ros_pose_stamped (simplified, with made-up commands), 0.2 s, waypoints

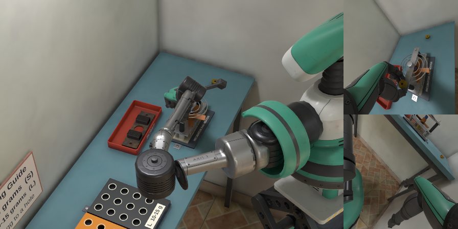R 262 -199 693, 0 0 -100, 71 71 0, 96, tips 15 -12 123, 21 106 124, 4 106 125, -12 107 122, -28 104 102. L 434 206 924, -1 1 -100, -97 24 1, 19, tips 15 -30 124, 24 -64 125, 6 -63 125, -10 -43 56, -22 -42 51. Base. Camera -554 938 2123, 59 -41 -70, -57 -82 0
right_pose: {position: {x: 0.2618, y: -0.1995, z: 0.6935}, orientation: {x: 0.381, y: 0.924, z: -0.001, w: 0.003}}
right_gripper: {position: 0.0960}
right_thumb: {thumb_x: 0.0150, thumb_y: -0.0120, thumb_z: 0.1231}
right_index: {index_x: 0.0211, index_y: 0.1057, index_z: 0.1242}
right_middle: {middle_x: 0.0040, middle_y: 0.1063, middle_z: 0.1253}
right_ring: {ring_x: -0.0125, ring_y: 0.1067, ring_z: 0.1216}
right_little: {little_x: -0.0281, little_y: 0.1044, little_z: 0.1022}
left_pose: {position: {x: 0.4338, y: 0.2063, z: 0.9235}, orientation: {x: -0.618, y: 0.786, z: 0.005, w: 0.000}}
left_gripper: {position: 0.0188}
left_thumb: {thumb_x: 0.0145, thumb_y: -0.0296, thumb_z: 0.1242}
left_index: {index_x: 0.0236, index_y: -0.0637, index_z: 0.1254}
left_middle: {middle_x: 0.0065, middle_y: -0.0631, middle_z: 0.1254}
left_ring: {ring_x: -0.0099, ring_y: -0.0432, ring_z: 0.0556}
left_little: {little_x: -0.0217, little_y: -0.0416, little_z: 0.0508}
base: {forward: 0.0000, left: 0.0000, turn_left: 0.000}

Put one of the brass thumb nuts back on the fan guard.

right_pose: {position: {x: 0.2618, y: -0.1997, z: 0.6933}, orientation: {x: 0.381, y: 0.924, z: -0.001, w: 0.002}}
right_thumb: {thumb_x: 0.0149, thumb_y: -0.0120, thumb_z: 0.1231}
right_middle: {middle_x: 0.0039, middle_y: 0.1063, middle_z: 0.1253}
right_ring: {ring_x: -0.0126, ring_y: 0.1067, ring_z: 0.1216}
right_little: {little_x: -0.0282, little_y: 0.1043, little_z: 0.1022}
left_pose: {position: {x: 0.4341, y: 0.2062, z: 0.9222}, orientation: {x: -0.445, y: 0.896, z: 0.001, w: 0.003}}
left_gripper: {position: 0.0031}
left_thumb: {thumb_x: 0.0164, thumb_y: -0.0454, thumb_z: 0.1192}
left_index: {index_x: 0.0224, index_y: -0.0547, index_z: 0.1224}
left_middle: {middle_x: 0.0055, middle_y: -0.0561, middle_z: 0.1224}
left_ring: {ring_x: -0.0101, ring_y: -0.0431, ring_z: 0.0555}
left_little: {little_x: -0.0211, little_y: -0.0412, little_z: 0.0512}
base: {forward: 0.0001, left: -0.0001, turn_left: 0.000}
